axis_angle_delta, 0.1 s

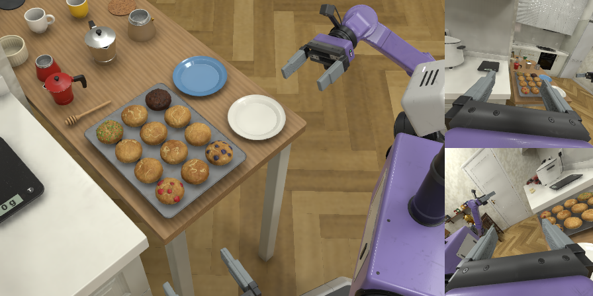R 352 -267 245, 39 92 -10, 85 -40 -34, 94. L 389 276 328, 79 -61 -8, -61 -79 0, 94. Base. Camera 237 565 1126, 20 -54 -81, -94 -34 -1

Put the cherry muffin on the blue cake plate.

right position: -0.5 0.0 0.2; rotation: -0.01 -0.98 -0.18 0.3
left position: -0.5 0.0 0.2; rotation: -0.01 -0.99 0.11 0.3
base: 0.1 0.0 0.0
